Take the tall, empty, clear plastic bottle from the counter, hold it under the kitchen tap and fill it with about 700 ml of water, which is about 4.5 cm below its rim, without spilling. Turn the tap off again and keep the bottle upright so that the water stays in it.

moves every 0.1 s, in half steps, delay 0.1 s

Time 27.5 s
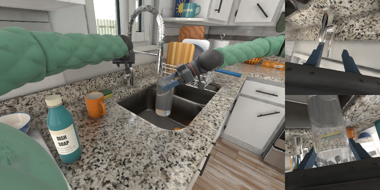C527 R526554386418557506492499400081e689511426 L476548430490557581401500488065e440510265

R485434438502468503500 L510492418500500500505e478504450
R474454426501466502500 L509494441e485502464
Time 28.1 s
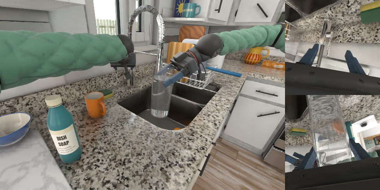C527 R516545361421556476529500404081e672501430 L478548417490557581401500488070e435510254

R458496401500468500500e397468511
R459496400500466500500
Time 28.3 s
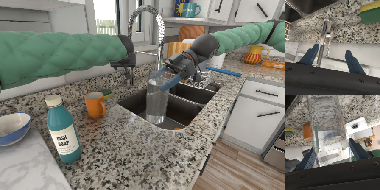C527 R511545351424556466540499408081e661497431 L478548417490557581401500488070e435510254

R459494402503466501500
R460496409503468501500
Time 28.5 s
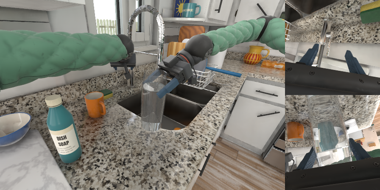C527 R508545343428556459549500413081e655496431 L478547417490557581401500488070e435510254

R463496412500470500500e394492496
R469496425498476501500e410500495
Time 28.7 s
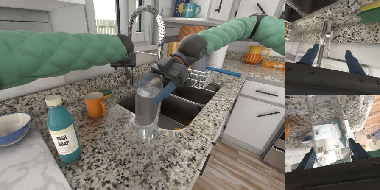C527 R502545331435556449561500421081e638493431 L478548417490557581401500488070e436510255

R477498441501482502500
R486510461501488502500
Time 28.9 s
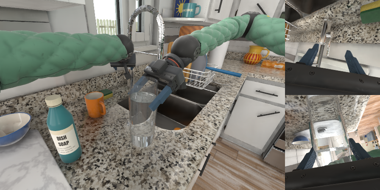C527 R500546326438556446566500424081e634492431 L478548417490557581401500488070e436510255

R493522476
R499526488500498500500
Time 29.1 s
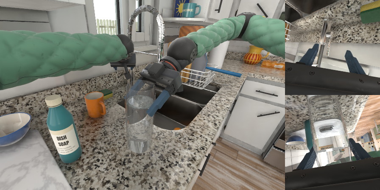C527 R498549322439556443569500427081e628494431 L478547417490557581401500488070e436510255

R501522494
R502516496e488520501
